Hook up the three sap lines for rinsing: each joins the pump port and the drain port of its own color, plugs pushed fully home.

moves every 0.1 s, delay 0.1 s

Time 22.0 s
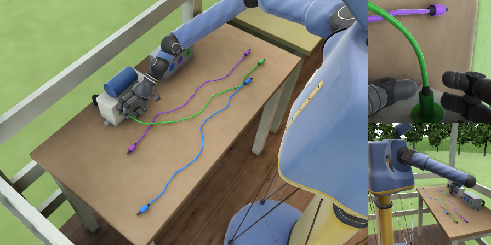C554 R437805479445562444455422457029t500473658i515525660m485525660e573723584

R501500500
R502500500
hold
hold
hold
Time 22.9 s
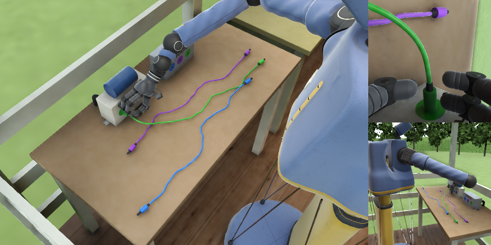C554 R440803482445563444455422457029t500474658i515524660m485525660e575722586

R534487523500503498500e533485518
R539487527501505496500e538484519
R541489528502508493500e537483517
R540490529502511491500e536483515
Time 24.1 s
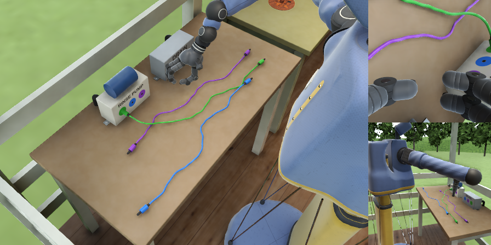C554 R492793521450582473419445481028t500474658i515524660m485525660e621701603

R541500530503512490500
R540501529503512490500
R541502530502512489500
R541503530502512489500
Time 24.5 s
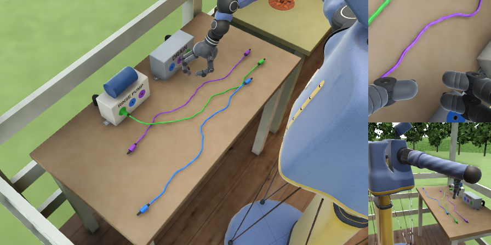C554 R510794535458589484410457495028t500474658i515524660m485525660e634695605

R540504531503513490500
R540505530503513490500
R540506530503512489500
R540506530503512490500
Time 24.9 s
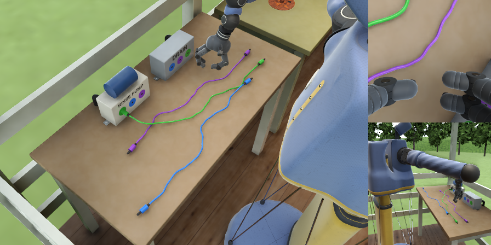C554 R528797549469595493405470511028t500474658i515524660m485525660e645691604

R540506530503512490500e519490498
R541507530502512490500
R539507529502512490500
R540508530503513489500
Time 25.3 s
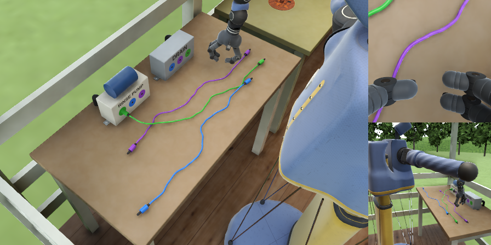C554 R546800563482598500406483528028t500474658i515524660m485525660e655687603

R539508530503513490500
R538509530503512490500
R538510529502510491500
R538510528502509493500
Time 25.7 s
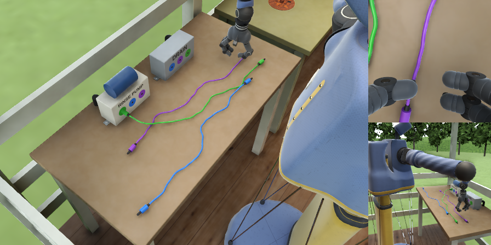C554 R564805577497600506411495545028t500474658i515524660m485525660e662685602

R534510525502506495500
R527508519501503497500
R519506513
R513503509
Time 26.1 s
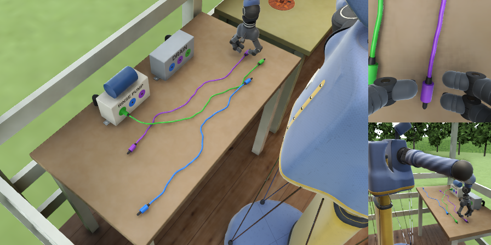C554 R578809588504600507414500552028t500474658i515524660m485525660e670683600

R506501504
hold
hold
hold
hold
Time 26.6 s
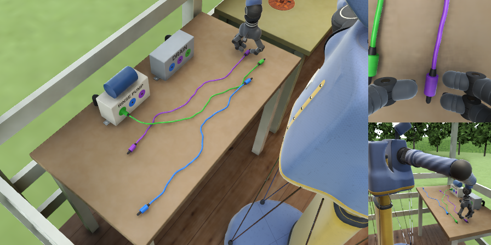C554 R580810590504600507414500552028t500474658i515524660m485525660e673682599

R501498498
hold
R500498498
hold
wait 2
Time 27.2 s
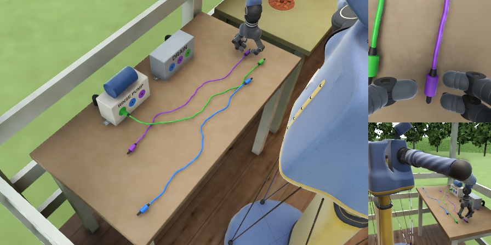C554 R580810589504600507414500552028t500474658i515524660m485525660e673682599

R498504496501501500500
R496510494t500505500i500496500m500496500
R496514495500501500500t500506500i500495500m500495500
R498515497500501500500i500495500m500495500
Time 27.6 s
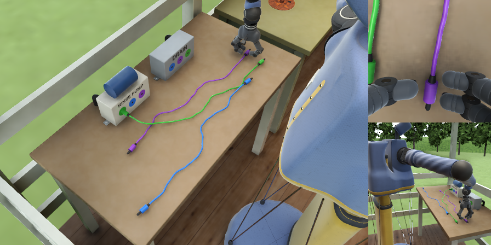C554 R579814588504600507415500553025t500476658i515523660m485523660e671683600

R500512499t500503500i500495500m500495500
R501507498t500502500i500495500m500495500
R500502498t500502500i500495500m500495500
Rt500503500i500496501m500501500
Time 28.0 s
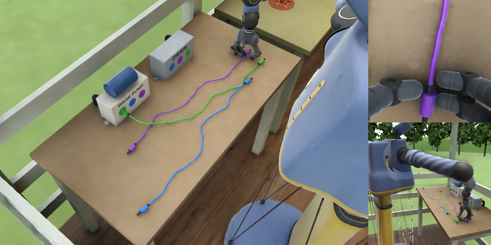C554 R578818588504600507415500553015t500480659i515517659m485517660e669685601

Rt500498500i500496501m500501500
Rt500498500i500496501
Ri500496501
Ri500496501
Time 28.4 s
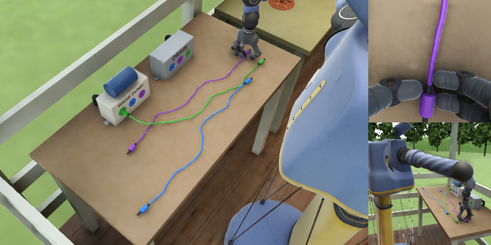C554 R578818588504600507415500553014t500479658i515512659m485518660e668685601

Ri500496501
Ri500496501
Ri500496501
Ri500496501
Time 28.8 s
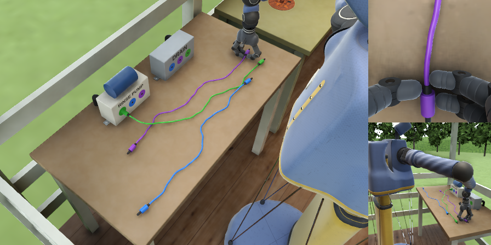C554 R578818588504600507415500553012t500479658i515508659m485518660e669685601

Ri500496501
Ri500496501
R502501498t500505499i500499500m500497499
Rt500511496i500495497m500492497
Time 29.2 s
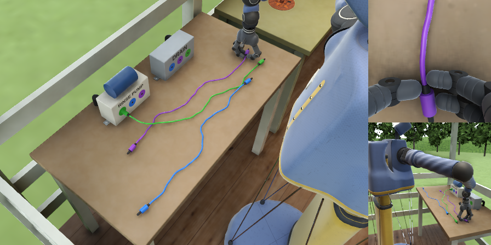C554 R578818588504600507415500553011t500479659i515505659m485518660e669685601

Rt500516492i500491494m500488494
Rt500516491i500489493m500487493
R501499498i500489494
R501495498m500487494
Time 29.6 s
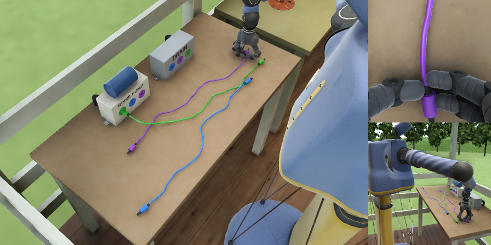C554 R578819588504600507415500553006t500483657i515505658m485517660e669685601

R500489497
R496482496t500511494i500492496m500489495
R492477494500499501500t500510495i500493497m500490496
R486474490499495504500
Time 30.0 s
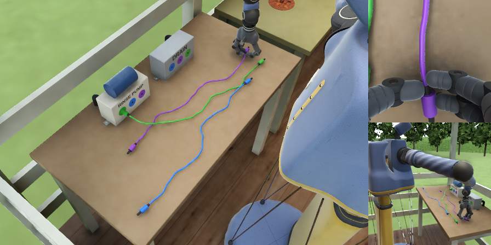C554 R577813587504600507415499553006t500483658i515504659m485517660e669684601

R480473487498490507500t500511495i500492496
R478476486497487510500
R479481486497487511500t500513493i500491495m500488494
R478484487497486511500t500514492i500489494m500486494
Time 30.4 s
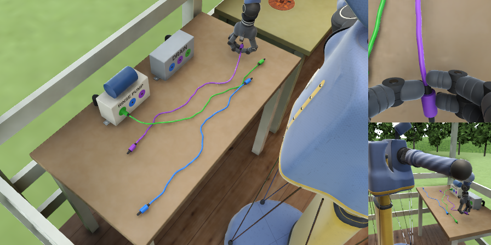C554 R568803582492600504409491539006t500483658i515504659m485517660e673682600

R478485487497486511500t500515491i500488493m500485493
R477486486497486512500
R477488485496486512500t500516491
R476489485496486511500
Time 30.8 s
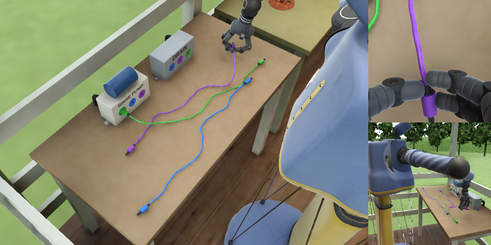C554 R557797576476597496405477520005t500483658i515504659m485517660e678679598

R476490485497486511500
R475491485497486512500
R475493485496486512500
R475495484496486512500
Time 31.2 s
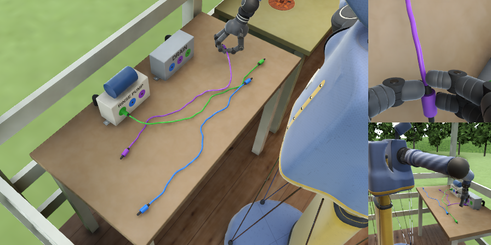C554 R546794570462591485407462501005t500483658i515504659m485517661e679679598

R475497484496486512500
R475499484497486512500
R475501484497487511500
R475503483496486511500
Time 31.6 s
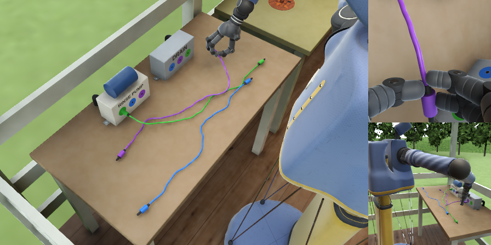C554 R534793563452583472417447484005t500483658i515504659m485517661e676680599

R475506484496486512500t500514492i500489494m500486493
R476508485497487512500t500515492e481509506
R476509485497487511500t500516491i500488493m500485493
R473510486497486512500
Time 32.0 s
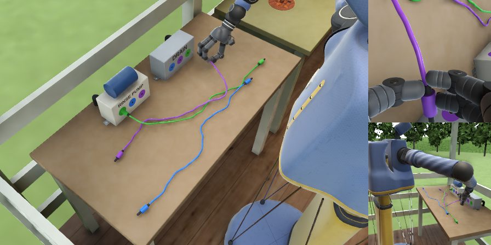C554 R523796557447573457431433472005t500483658i515504660m485517661e668685601

R473513488497487511500t500514492i500489494m500486494
R473513494498490508500t500515491i500489493m500485492
R474513498498494505500t500515492i500489494m500486493
R481510501499497503500t500513493i500490495m500487494
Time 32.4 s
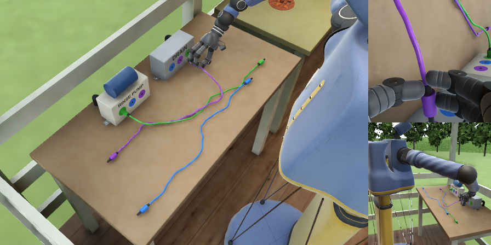C554 R510802553446564445447424463005t500483659i515504660m485517661e655691603

R489506502t500512493i500491495m500488494
R495502501
Rt500512493
hold
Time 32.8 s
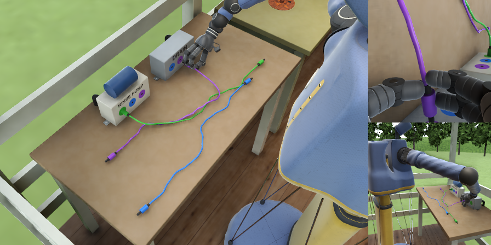C554 R506805554446562443449422463005t500483659i515504660m485517661e649695603

hold
R499499502
R498499504
R497498505
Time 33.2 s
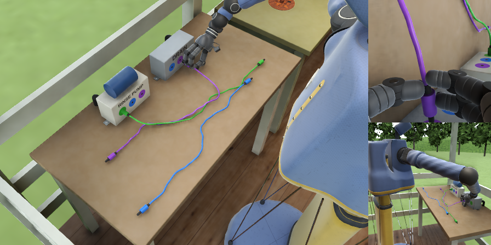C554 R505805555446562444449422463005t500483659i515504660m485517661e649695603

R497498505500500499500e494498501
R497498504
R496498503
R496498502
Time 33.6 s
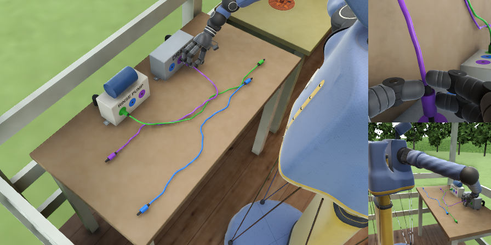C554 R504805557447563443448423463005t500483659i515504660m485517661e647694604

R496498502
R496499502
R496499502
hold
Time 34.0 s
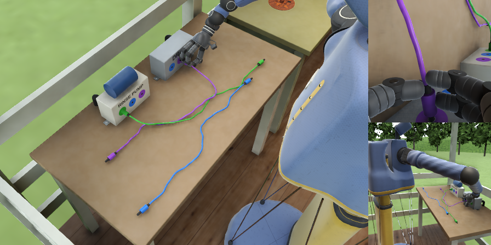C554 R502805558447563443448423463005t500483659i515504660m485517661e645695604

Rt500514492i500490494m500487493
R499498500t500515491i500489493m500486493
Rt500516490i500488492m500484492
hold
R498498501i500488493
R496498502
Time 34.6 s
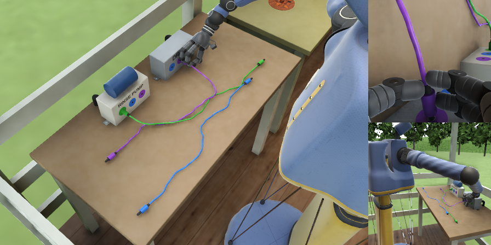C554 R502805559447563443448423463005t500483659i515504660m485517661e645695604

R495499503
R496499502
R496498502
R495498503
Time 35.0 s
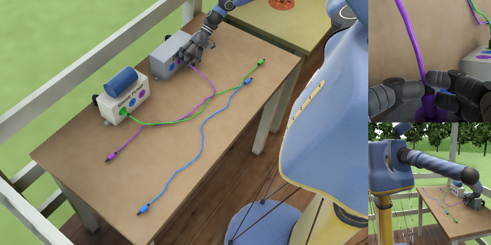C554 R500805560447563443448423463005t500483659i515504660m485517661e644695604

R494498504
R494498505
R494498505
Rm500485492
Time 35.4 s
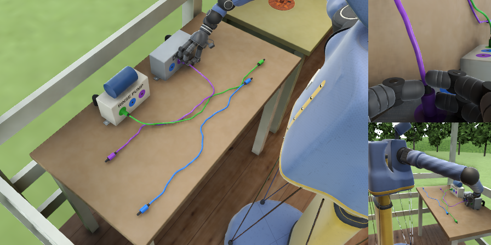C554 R499805561447563443448423463005t500483659i515504660m485517661e643696604

R500498500t500511494i500496496m500490495
R502498499t500500497i500510499m500500497
R502498498500500500500t500492500i500519501m500507499
Rt500490501i500519500m500507499
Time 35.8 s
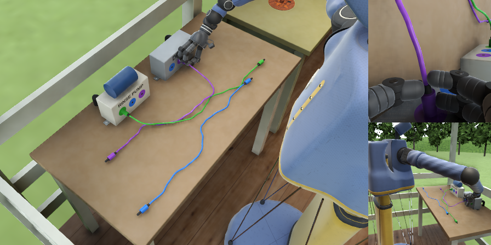C554 R499805560446563444448423463009t500482658i515508659m485518660e643696604

R502497499t500490502i500514501m500507500
Rt500496500i500506500m500503500
Rt500500499
hold
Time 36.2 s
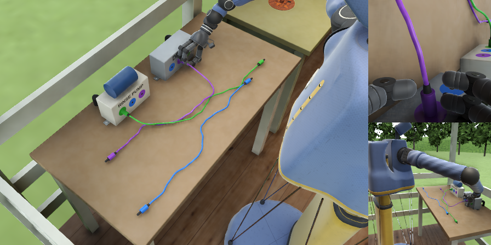C554 R500805560446563444448423463030t500473659i515524660m485525660e644695604

R503497500
R508493503
R517488505500501500500
R526484506500502499500
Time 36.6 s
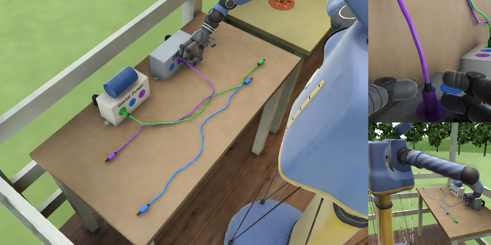C554 R502803562446563444448423463029t500474658i515524660m485525660e645695604

R533483506501505496500
R534485505502510492500
R534487503502513490500
R532489501502514489500
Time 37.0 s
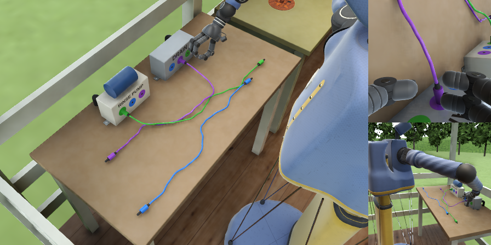C554 R516797565445568451438428469028t500474658i515524660m485525660e660688602

R530491500502514489500
R530492500503514489500
R531493499503514489500
R532494499502514489500
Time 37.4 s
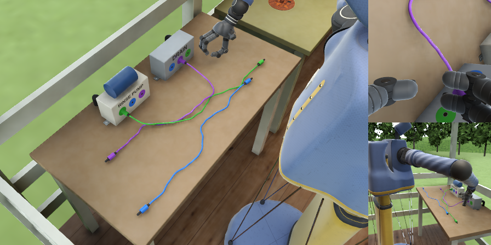C554 R530794566448578466422441482028t500474658i515524660m485525660e673682600

R531496500502514490500
R531498500502514489500
R531500500502514489500
R530502500503514489500
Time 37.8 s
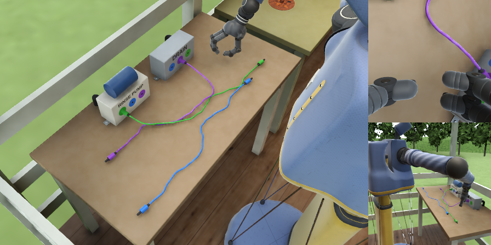C554 R544793567455587479411454499028t500474658i515524660m485525660e681678597

R530503500503514489500
R530503499503515488500
R530505499502515488500
R530507500502514489500
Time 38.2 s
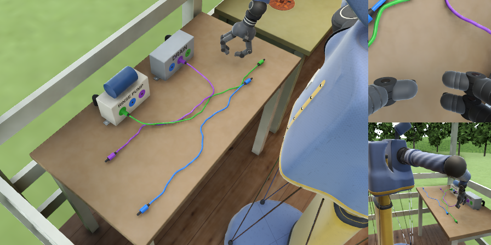C554 R557795567467594491407469519028t500474658i515524660m485525660e685676595

R529507500502514489500
R529507500503514488500
R529508500503515488500
R528509500503515488500
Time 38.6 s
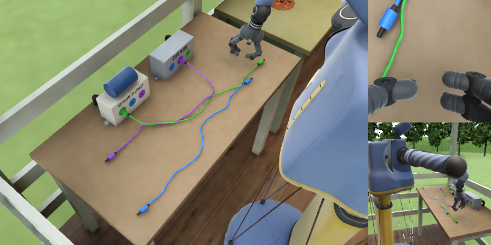C554 R571799569481598500409483538028t500474658i515524660m485525660e684677596

R529509500502514488500
R529510500502514488500
R529512500502513490500
R529513499502510492500
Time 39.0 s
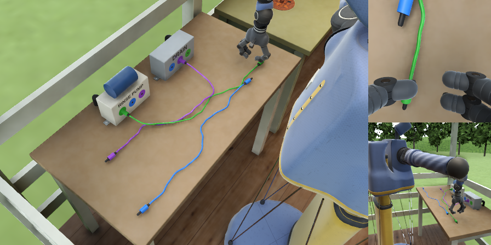C554 R584804570498600505418495557028t500474658i515524660m485525660e680679597

R526512499502507494500
R519509500
R512506499
R505502499500500499500
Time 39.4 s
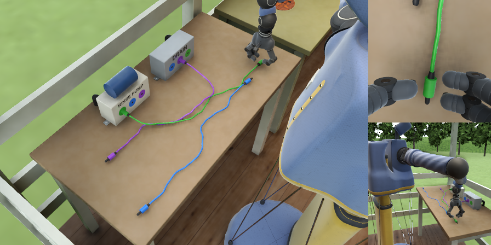C554 R594809570505600507423499564028t500474658i515524660m485525660e680679597

hold
hold
hold
R499505498
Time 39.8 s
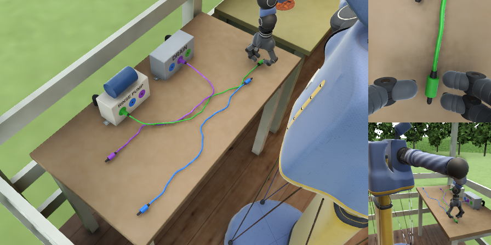C554 R594810570506600507423500564028t500474658i515524660m485525660e680679597

R497512497500501500500t500505500i500496500m500496500
R496516498i500495500m500495500
R498516499500501500500t500505500i500495500
R500513498t500503500i500495500m500495500
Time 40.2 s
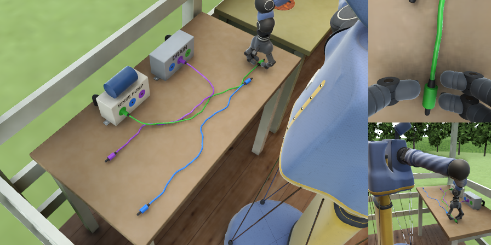C554 R593815570506600507424500565021t500478658i515521660m485521660e677681598

R501508498i500495500m500495500
R501503499500500501500t500502500i500495500m500495500
Rt500503500m500495500
R502501498t500499500i500497501m500501500
